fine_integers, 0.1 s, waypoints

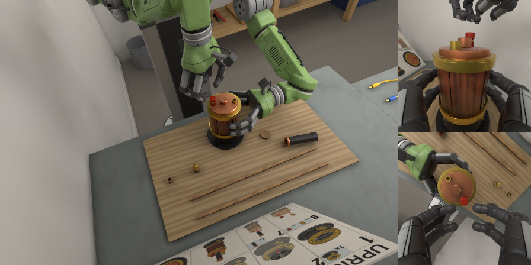R 468 -41 207, 0 1 -100, 57 -82 0, 26, tips 18 -21 131, 18 21 131, -18 21 130, -18 -21 131. L 490 -1 100, 0 -100 -4, -100 0 0, 79, tips 18 45 146, 18 -50 147, -18 -50 146, -18 45 146. Base. Camera 880 -155 620, -58 10 -81, 35 93 -13
46824,-4053,20742,-29906,-9450,-65,2634,1815,-2121,13075,1842,2112,13059,-1842,2109,13032,-1842,-2090,13063,49030,-80,9968,12368,-12406,11852,7903,1843,4542,14642,1842,-4961,14659,-1842,-4967,14638,-1842,4540,14631,0,0,0

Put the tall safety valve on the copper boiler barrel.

48595,-5214,23154,-26656,-16058,-149,2618,1817,-2114,13076,1842,2102,13012,-1842,2120,13024,-1842,-2123,13057,49043,-107,9972,12377,-12409,11857,6467,1845,1426,14036,1842,-261,13655,-1842,-69,13526,-1842,-193,13337,-34,-28,-1
